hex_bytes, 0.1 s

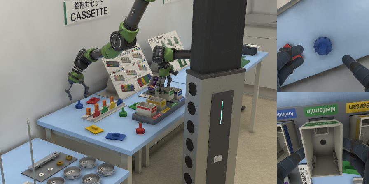R 154 750 2063, 1 100 0, -55 0 -84, 53, tips 0 -34 145, 12 36 146, -12 36 146. L -346 786 2051, 6 100 3, -91 6 -41, 68, tips 0 43 145, 12 -42 147, -12 -42 147. Base. Camera 860, 0 35 94, 100 0 0

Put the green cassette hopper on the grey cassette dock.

7FF801804800800800B2580080080080080080080080080080080080080080080074A800800800800800800800800800800800800
